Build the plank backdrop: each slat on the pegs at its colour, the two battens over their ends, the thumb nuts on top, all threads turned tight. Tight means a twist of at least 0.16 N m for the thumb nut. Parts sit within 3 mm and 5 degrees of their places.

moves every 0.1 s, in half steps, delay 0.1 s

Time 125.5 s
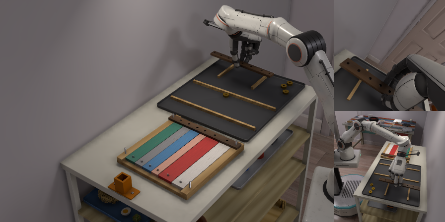C534 R567760729502600502566497575025t521544676i533591678m509590678r486561580l469559573e604685612

R448500405
R448498405
R448498405498500501500
R448498405
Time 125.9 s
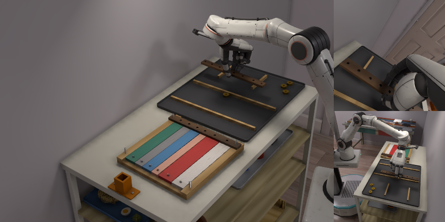C534 R555760709503600503565496576025t521544676i533591678m509590678r486561579l469559573e602677601

R447500403
R448500405
R449498406
R449498406
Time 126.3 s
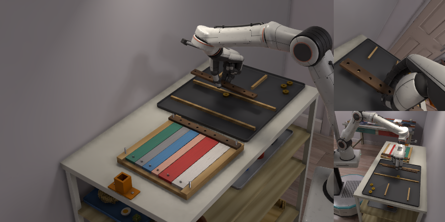C534 R543760688502600503565496576025t521544676i533591677m509590678r486561579l469559573e601673591

R448500405
R448500405
R448500405
R446500405496498502500
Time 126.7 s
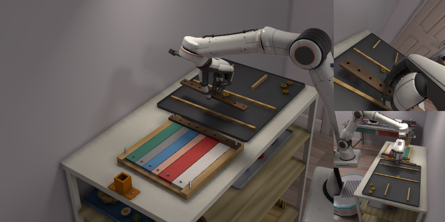C534 R532760667502600503565496576025t521544676i533591677m509590678r486561579l469559573e599671583

R446498405
R447498407
R447500407
R447500407
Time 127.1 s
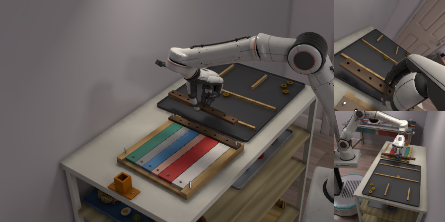C534 R520759646502600503564497576025t521544676i533591677m509590678r486561579l469559573e595672577

R446500405
R448500405
R449500406
R447498407
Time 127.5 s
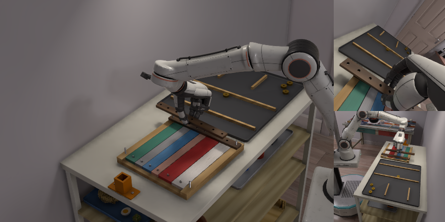C534 R508760625502600503565496576025t521544676i533591677m509590678r486561579l469559573e588674571

R447500407
R447500407
R447500407
R450500410
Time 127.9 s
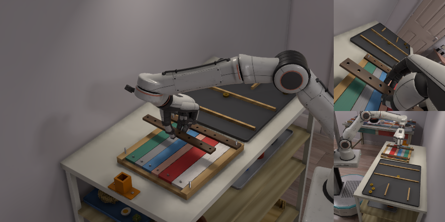C534 R497760605502600503564496576025t521544676i533591677m509590678r486561579l469559573e580680564

R455500417498498501500
R461500430
R470502447
R477504460
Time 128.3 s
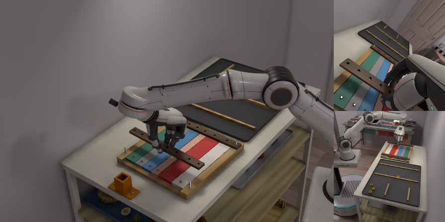C534 R486760586503600503564496577025t521544676i533591677m509590678r486561579l469559573e571689557

R479506465
R483510470
R488514477
R494512485
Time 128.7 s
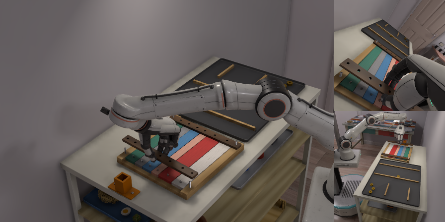C534 R481762578503600503564496577025t521544676i533591677m509590678r486561579l469559573e566695554

R498504494499500503500
R500500500
hold
hold
